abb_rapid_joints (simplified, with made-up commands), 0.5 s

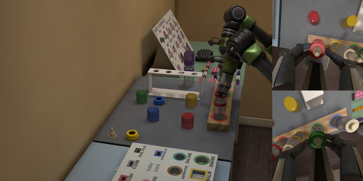R joints -4 -7 134 38 -107 127, 386 -139 159, 1 -2 -100, -26 -97 2, 36, tips 0 -28 145, 12 26 146, -12 26 146. L joints -24 -11 137 27 -94 123, 382 55 160, 24 5 -97, 9 -100 -2, 36, tips 0 27 145, 12 -26 147, -12 -27 147. Torso joints 644. Base. Camera 285 1402 831, 28 -85 -45, -96 -29 -5
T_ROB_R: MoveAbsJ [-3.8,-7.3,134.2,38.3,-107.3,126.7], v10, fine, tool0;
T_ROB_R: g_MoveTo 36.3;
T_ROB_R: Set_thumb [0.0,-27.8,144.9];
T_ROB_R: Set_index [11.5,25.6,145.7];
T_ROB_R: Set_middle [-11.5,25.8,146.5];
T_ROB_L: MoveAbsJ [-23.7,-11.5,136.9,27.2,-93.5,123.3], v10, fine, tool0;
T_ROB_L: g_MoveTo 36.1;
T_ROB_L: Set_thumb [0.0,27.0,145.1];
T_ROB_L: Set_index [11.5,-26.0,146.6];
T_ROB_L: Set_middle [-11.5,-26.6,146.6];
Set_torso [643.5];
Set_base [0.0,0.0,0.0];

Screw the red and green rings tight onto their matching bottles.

T_ROB_R: MoveAbsJ [-6.9,-11.6,136.1,25.3,-93.5,145.5], v150, fine, tool0;
T_ROB_R: g_MoveTo 21.2;
T_ROB_R: Set_thumb [0.0,-17.9,142.7];
T_ROB_R: Set_index [11.5,17.7,143.7];
T_ROB_R: Set_middle [-11.5,17.2,144.4];
T_ROB_L: MoveAbsJ [-37.0,-11.3,135.2,-7.5,-83.1,167.2], v300, fine, tool0;
T_ROB_L: g_MoveTo 21.0;
T_ROB_L: Set_thumb [0.0,16.2,142.6];
T_ROB_L: Set_index [11.5,-17.0,144.7];
T_ROB_L: Set_middle [-11.5,-17.3,144.5];
Set_base [0.0,0.1,0.0];
